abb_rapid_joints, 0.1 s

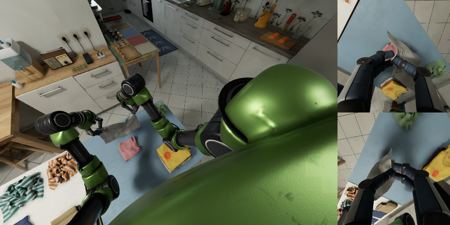R joints -15 19 126 17 -106 164, 510 -72 1089, 0 0 -100, -75 -66 0, 0, tips 0 -4 142, 12 5 145, -12 4 144. L joints -5 16 123 29 -107 151, 518 133 1064, 0 -1 -100, 63 -78 1, 0, tips 0 6 142, 12 -7 144, -12 -7 144. Torso joints 658. Base. Camera 90 -39 1649, 43 -31 -85, -58 -82 0
T_ROB_R: MoveAbsJ [-15.1,18.7,125.5,17.5,-106.3,164.2], vmax, fine, tool0;
T_ROB_R: g_MoveTo 0.0;
T_ROB_R: Set_thumb [0.0,-3.8,142.3];
T_ROB_R: Set_index [11.5,5.4,144.8];
T_ROB_R: Set_middle [-11.5,4.2,144.1];
T_ROB_L: MoveAbsJ [-4.7,16.4,123.4,29.4,-107.1,150.9], vmax, fine, tool0;
T_ROB_L: g_MoveTo 0.0;
T_ROB_L: Set_thumb [0.0,6.3,141.9];
T_ROB_L: Set_index [11.5,-7.2,144.3];
T_ROB_L: Set_middle [-11.5,-7.2,144.3];
Set_torso [657.8];
Set_base [0.0,0.0,0.0];

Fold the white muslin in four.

T_ROB_R: MoveAbsJ [-14.6,17.9,126.0,18.1,-106.3,163.6], vmax, fine, tool0;
T_ROB_R: Set_thumb [0.0,1.9,139.6];
T_ROB_R: Set_index [11.5,-0.7,142.2];
T_ROB_R: Set_middle [-11.5,0.2,142.2];
T_ROB_L: MoveAbsJ [-4.3,14.0,123.1,29.9,-105.3,148.3], vmax, fine, tool0;
T_ROB_L: Set_thumb [0.0,1.7,139.9];
T_ROB_L: Set_index [11.5,-2.5,142.3];
T_ROB_L: Set_middle [-11.5,-2.6,142.4];
